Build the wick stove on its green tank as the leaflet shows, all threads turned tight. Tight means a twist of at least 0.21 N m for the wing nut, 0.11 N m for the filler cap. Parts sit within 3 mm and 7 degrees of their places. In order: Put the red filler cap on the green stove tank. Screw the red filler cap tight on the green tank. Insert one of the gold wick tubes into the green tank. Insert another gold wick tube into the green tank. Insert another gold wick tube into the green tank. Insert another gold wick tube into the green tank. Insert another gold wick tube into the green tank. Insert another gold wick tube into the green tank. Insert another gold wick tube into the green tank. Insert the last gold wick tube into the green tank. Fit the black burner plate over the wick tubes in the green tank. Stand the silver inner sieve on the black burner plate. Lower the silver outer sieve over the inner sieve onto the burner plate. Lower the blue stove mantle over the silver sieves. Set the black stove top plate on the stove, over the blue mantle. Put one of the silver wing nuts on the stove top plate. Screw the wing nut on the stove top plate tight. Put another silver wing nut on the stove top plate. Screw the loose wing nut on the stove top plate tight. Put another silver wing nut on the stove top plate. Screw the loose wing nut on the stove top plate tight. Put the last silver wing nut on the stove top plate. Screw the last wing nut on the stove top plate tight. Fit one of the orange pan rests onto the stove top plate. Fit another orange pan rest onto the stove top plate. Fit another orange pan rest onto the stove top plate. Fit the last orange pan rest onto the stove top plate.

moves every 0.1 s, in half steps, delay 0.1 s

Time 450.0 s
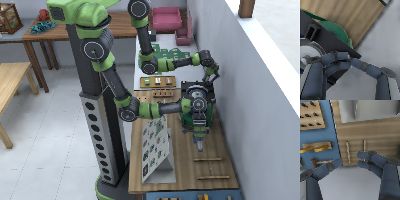C541 R550768465500600500499500600030t500476629i512523631m488523631e465725492 L591773603500600500588500548001t500510626i512489631m488495629e489728597

L497502503500474500500t500502500i500498500m500498500
Lt500504500i500496500m500496500
Lt500505501i500495500m500495500
L496498501t500514502i500489499m500483501
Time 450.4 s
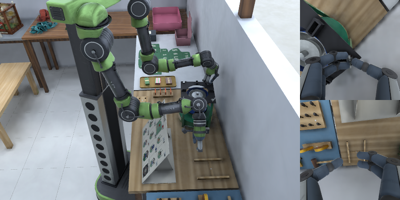C541 R550768465500600500499500600030t500476629i512523631m488523631e465725492 L591774603500600500581500559006t500513626i512487631m488493628e490727597

L496486501t500513502m500482502
L496474499t500507502m500483502
L498468499i500497500m500494501
L498472499t500499501m500500501
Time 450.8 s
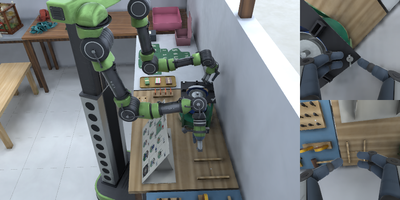C541 R550768466500600500499500600030t500476629i512523631m488523631e465725492 L590771604500600500581500559031t500525628i512477630m488476630e490727597

L499480498
hold
L498496501
hold
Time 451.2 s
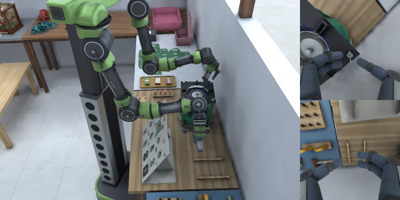C541 R550768465500600500499500600030t500476629i512523631m488523631e465725492 L591768604500600500581500559030t500524629i512477630m488477631e491727597

hold
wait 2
L498504501500506500500t500501500i500499500m500499500
L498512501500510500500t500496500i500504500m500504500
L498524501500510500500i500505500m500505500
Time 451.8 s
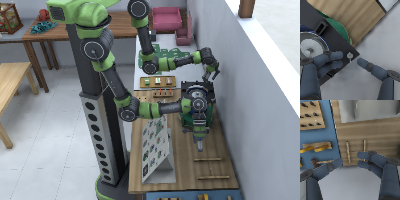C541 R550768465500600500499500600030t500476629i512523631m488523631e465725492 L591769604500600500582500557029t500524629i512477630m488477631e491727597

L498532501t500495500
L496526501t500495500i500505500m500505500
Lt500496500i500505500m500505500
Lt500495500i500505500m500505500
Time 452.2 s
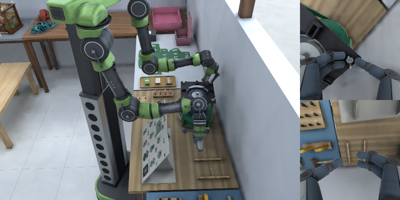C541 R550768466500600500499500600030t500476629i512523631m488523631e465725492 L590774604500600500584500555017t500517629i512483630m488483631e490728597

Lt500496500i500505500m500505500
L498498499t500496500i500505500m500505500
Lt500501500i500505500m500505500
Li500501500m500505500
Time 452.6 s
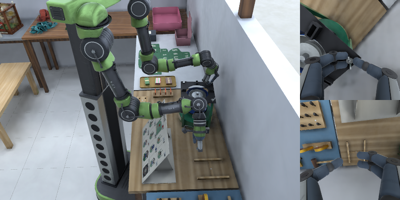C541 R550768466500600500499500600030t500476629i512523631m488523631e465725492 L591774604500600500584500555009t500514630i512488631m488488631e490728597

L498498499500502500500i500499500m500505500
L498498501500514500500t500495498i500503499m500502499
L500500500500524500500t500489494i500507496m500505496
L499500502500522500500t500488494i500508496m500506495
L498498501t500490494i500509495m500507495
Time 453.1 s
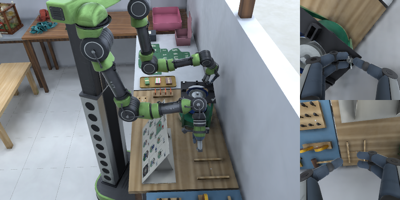C541 R550768465500600500499500600030t500476629i512523631m488523631e465725492 L591774604500600500587500549007t500514629i512488631m488491631e489728597

Lt500491495i500511494m500509494
L496500501500502500500t500493497i500512493
Lt500492496i500513492m500510493
Lm500511493
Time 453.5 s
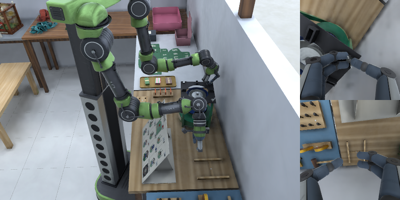C541 R550768465500600500499500600030t500476629i512523631m488523631e465725492 L591773603500600500590500544003t500510626i512488631m488491631e489728597

Lt500491496i500514492
Li500514491m500508495
Lt500489495i500515491m500506497
L497502503500498500500t500492496i500512493m500505498
L497502503500486500500t500497499i500504498m500502499
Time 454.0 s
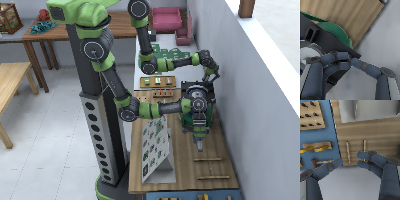C541 R550768465500600500499500600030t500476629i512523631m488523631e465725492 L591773603500600500589500545001t500510627i512489631m488495628e489728597

L497502503500474500500t500501500i500499500m500499500
L497502503501474502500t500503500i500498500m500498500
Lt500504500i500496500m500496500
Lt500505500i500495499m500495500
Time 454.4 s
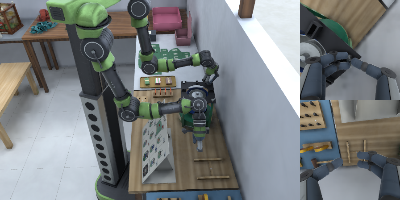C541 R550768465500600500499500600030t500476629i512523631m488523631e465725492 L591773603500600500583500556005t500512626i512487631m488494628e490728597

L497500503t500513502i500490500m500483502
L496488501t500513502m500482503
L496474501t500508502i500494500m500480503
L498468499t500502501m500493501
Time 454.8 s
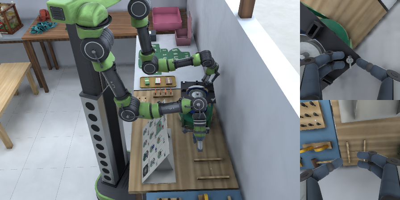C541 R550768466500600500499500600030t500476629i512523631m488523631e465725492 L590773604499600500583500556028t500524628i512478631m488479629e490728597

L499470498m500500501
L499480498
hold
L498496501
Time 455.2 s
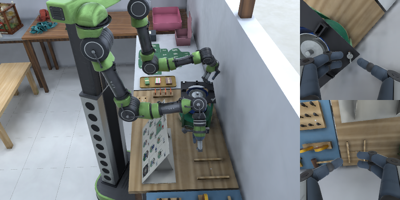C541 R550768465500600500499500600030t500476629i512523631m488523631e465725492 L591768604500600500583500556030t500524629i512477631m488476631e491727597

hold
hold
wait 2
L498510499499502498500t500501501i500499500m500499500
L498522499499504498500t500497501i500504500m500504500
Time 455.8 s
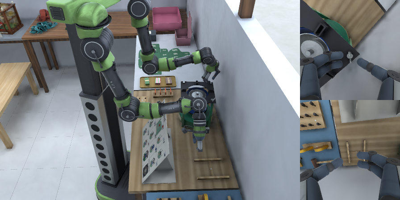C541 R550768465500600500499500600030t500476629i512523631m488523631e465725492 L591769604500600500583500556030t500524629i512477631m488477631e491727597

L498528499t500496501i500505500m500505500
L498526501t500495500i500505500m500505500
L498518501t500495500i500505500m500505500
Lt500494500i500505500m500505500
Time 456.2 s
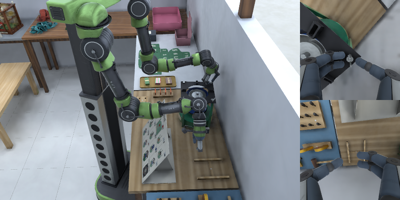C541 R550768465500600500499500600030t500476629i512523631m488523631e465725492 L591773604500600500584500555022t500520630i512481631m488481631e490728597

Lt500495500i500505500m500505500
Lt500495500i500505500m500505500
Lt500495500i500505500m500505500
Lt500499500i500505500m500505500
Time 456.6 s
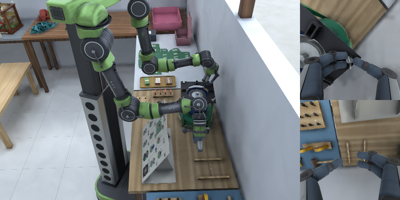C541 R550768465500600500499500600030t500476629i512523631m488523631e465725492 L591774604500600500584500555010t500514630i512487631m488487631e490728597

Li500500499m500505500
L496500499500504500500t500501499i500500499m500505500
L498500501500514500500t500495498i500504498m500502499
L498500501500524500500t500488493i500509496m500506496
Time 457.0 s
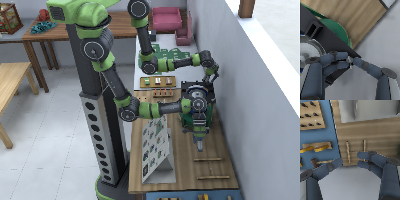C541 R550768465500600500499500600030t500476629i512523631m488523631e465725492 L591774603500600500585500552008t500515630i512488631m488491631e489728597

L498500501500522500500t500483489i500513493m500510493
Lt500483488i500514492m500512492
Lt500486491i500515491m500509494
Lt500489493i500516490m500507496
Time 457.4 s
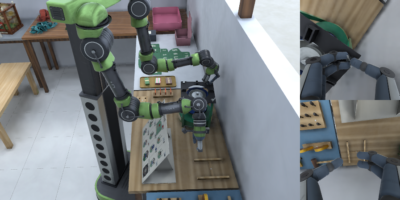C541 R550768465500600500499500600030t500476629i512523631m488523631e465725492 L591773603501600500590500544001t500509626i512488631m488494628e489728597

hold
Lt500489494
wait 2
L494502502500486500500t500494497i500509495m500504498
L494502502500472500500t500500499i500501500m500501500
L494502502501474502500t500502500i500499500m500498500
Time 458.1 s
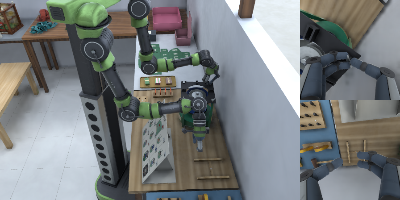C541 R550768465500600500499500600030t500476629i512523631m488523631e465725492 L591773603501600500586499550001t500510627i512488631m488494629e489728597

Lt500503500i500497500m500497500
Lt500504500i500495500m500495500
L497498503500498500500t500509502i500492500m500487501
L496488501t500515503i500491500m500484502
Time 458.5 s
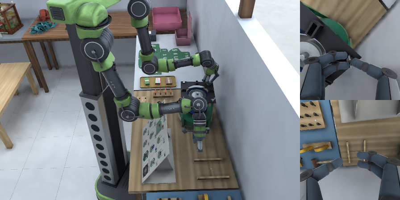C541 R550768465500600500499500600030t500476629i512523631m488523631e465725492 L591774604500600500583500556010t500514626i512484631m488489629e490728597

L498476501t500516503m500484502
L498468499t500507501i500496499m500492501
L498470499t500500501m500498501
L498480499
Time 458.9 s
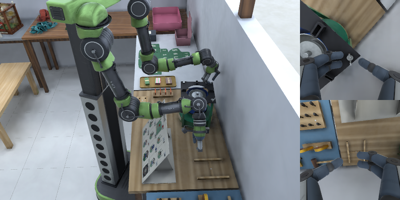C541 R550768466500600500499500600030t500476629i512523631m488523631e465725492 L590770604500600500583500556033t500527629i512477631m488476630e490728597

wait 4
L498498501
hold
hold
L500510500500502500500t500501500i500499500m500499500
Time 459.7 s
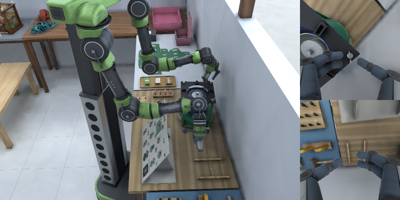C541 R550768465500600500499500600030t500476629i512523631m488523631e465725492 L590768604500600500583500556030t500524630i512477630m488477631e490727597

L500522500498504501500t500496500i500504500m500504500
L500528500t500495500i500505500m500505500
L498526501500502500500t500495500m500505500
L498518501t500495500i500505500m500505500
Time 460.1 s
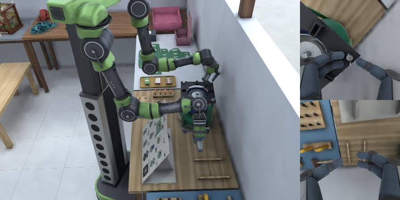C541 R550768465500600500499500600030t500476629i512523631m488523631e465725492 L591772604500600499584501555024t500521630i512480630m488480631e490727597

Lt500495500i500505500m500505500
Lt500495500i500505500m500505500
Lt500495500i500505500m500505500
Lt500495500i500505500m500505500
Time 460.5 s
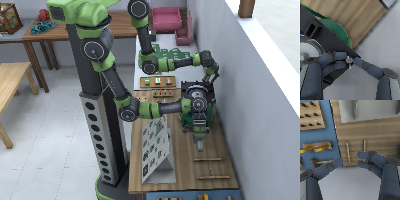C541 R550768465500600500499500600030t500476629i512523631m488523631e465725492 L591774604500600500584500554011t500515630i512486630m488486631e490728597

Lt500495500i500505500m500505500
Lt500500499i500499500m500505500
L496500499500502500500t500501499i500499499m500505499
L496500499500510500500t500493495i500506497m500504497
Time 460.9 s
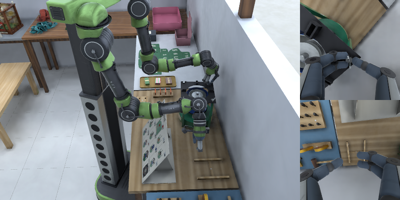C541 R550768465500600500499500600030t500476629i512523631m488523631e465725492 L591774604500600500584500554008t500514630i512487631m488490631e490728597

L498498501500518500500t500486492i500510495m500507495
L498498501500516500500t500487493i500509496m500505496
Li500509496m500505497
Lt500493497i500511494
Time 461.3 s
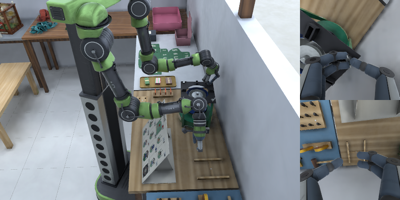C541 R550768465500600500499500600030t500476629i512523631m488523631e465725492 L591773603500600500588500547001t500509627i512487631m488493629e490728597

Li500512493m500505498
Lt500492496i500513492
Lt500491496
Lt500491495i500514491m500506497
Lt500490495
Li500515490m500507496
L496502501500498500500t500492496i500512493m500505497
L496502501500486500500t500497499i500504498m500502499
L496502501500472500500t500501500i500499500m500499500
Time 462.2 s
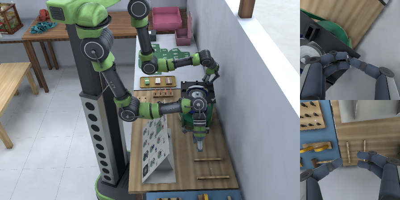C541 R550768465500600500499500600030t500476629i512523631m488523631e465725492 L591773603501600500587500549001t500509627i512487631m488493629e489728597

L496502501500474500500t500502500i500498500m500498500
Lt500504500i500496500m500496500
Lt500505500i500495500m500495500
L496500501t500514502i500490500m500486501
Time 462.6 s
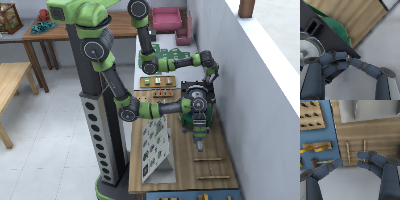C541 R550768465500600500499500600030t500476629i512523631m488523631e465725492 L591774604501600500581499559007t500512627i512484631m488490629e490727597

L496488501t500516502i500493499m500485501
L496474501t500511502m500489501
L498468501t500504501m500496500
L498470499t500499501m500499501
